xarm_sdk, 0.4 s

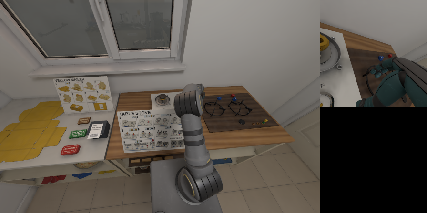R 564 -205 156, 2 -2 -100, 57 -82 2, 60, tips 13 3 104, 20 75 106, 6 76 106. Base. Head -6 49. Camera 18 151 755, 66 -7 -75, -10 -100 0
arm.set_servo_cartesian([564.3, -204.6, 155.8, 178.8, -0.2, 34.8])
arm.set_gripper_position(629)
arm.move_thumb(12.7, 3.3, 104.4)
arm.move_index(20.2, 75.2, 105.5)
arm.move_middle(5.6, 75.8, 105.5)
base.move(0.0, 0.0, 0.0)
head.move(-5.7, 48.8)

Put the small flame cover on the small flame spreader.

arm.set_servo_cartesian([514.2, -308.2, 156.2, 178.5, 0.0, 22.6])
arm.set_gripper_position(631)
arm.move_thumb(12.8, 3.0, 104.4)
arm.move_index(20.2, 75.4, 105.5)
arm.move_middle(5.6, 75.8, 105.6)
